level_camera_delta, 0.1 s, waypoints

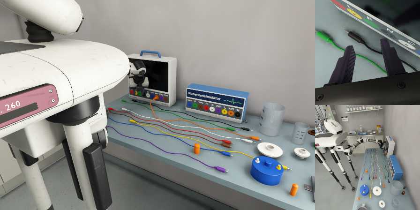R -130 462 1191, -11 84 52, 98 0 20, 40. Base. Camera 535, -1 42 91, 100 2 0

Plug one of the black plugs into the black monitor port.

R475523514504479501500 B500500500
